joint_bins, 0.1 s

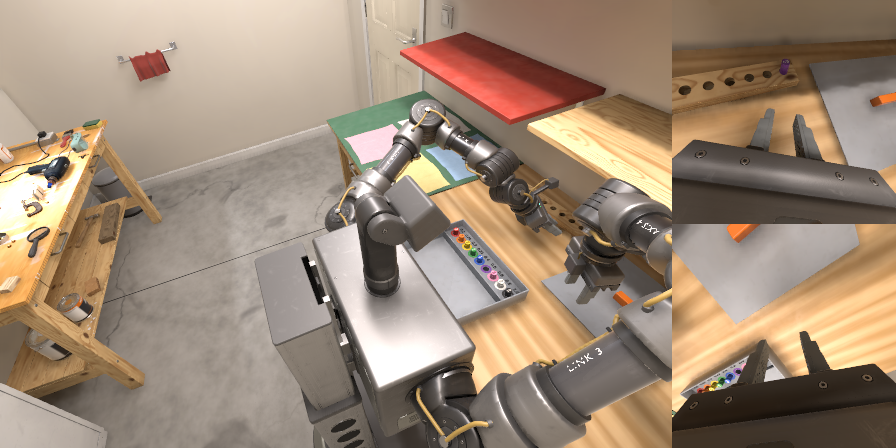R joints 137 9 -123 106 -54 38 -154, 475 -90 147, 0 0 -100, -34 -94 0, 44. L joints 111 31 -115 110 -41 -23 -41, 640 124 71, 64 -32 -69, -44 -90 1, 27. Torso joints 553. Base. Camera -78 -355 860, 13 71 -70, 93 -33 -16

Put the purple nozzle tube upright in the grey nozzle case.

128 128 128 128 128 128 128 101 127 117 129 118 119 126 143 63 128 128 128 128
